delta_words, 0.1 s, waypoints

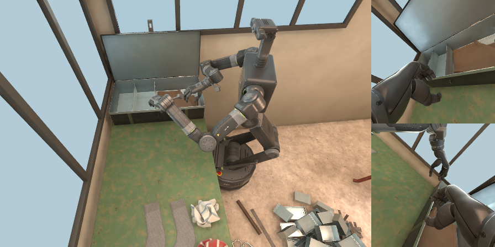R 36 900 944, -30 95 -9, -91 -32 -27, 44, tips 15 17 124, 21 76 125, 4 77 125, -12 77 121, -28 79 110. L -164 890 870, -10 98 18, 51 20 -84, 44, tips 15 -17 124, 21 -76 126, 4 -76 125, -12 -77 121, -28 -79 109. Base. Camera 1933, 0 77 64, 100 0 0

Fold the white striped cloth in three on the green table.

R right 1 tipaway 0 open 1t500500500i500501500m500500500r500500500l500501499 L right 1 up 1 away 1 tipaway 0 close 1t500500500i500499500m500499500r500500501 B506506529
